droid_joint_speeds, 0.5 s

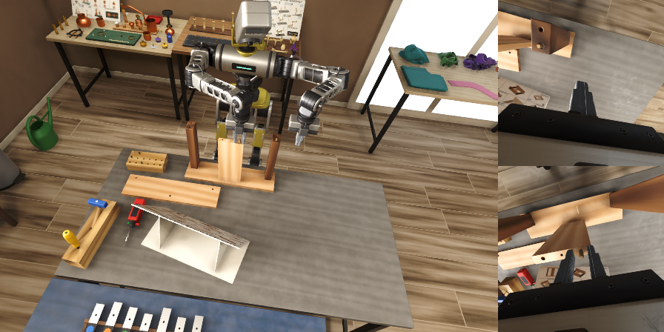R joints 103 -6 -86 49 98 -100 54, 510 53 1073, 0 0 -100, -3 100 0, 24. L joints 118 45 -104 77 107 -100 32, 503 294 1109, 1 0 -100, -3 100 0, 0. Torso joints 406. Base. Camera 1321 154 1921, -63 -4 -78, -15 99 8

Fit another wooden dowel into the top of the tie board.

[0.07, -0.04, 0.05, -0.09, 0.02, -0.08, -0.04, 0.78, 0.00, 0.01, 0.00, 0.01, 0.00, 0.00, 0.00, 1.00, 0.001, 0.000, 0.000, 0.000]
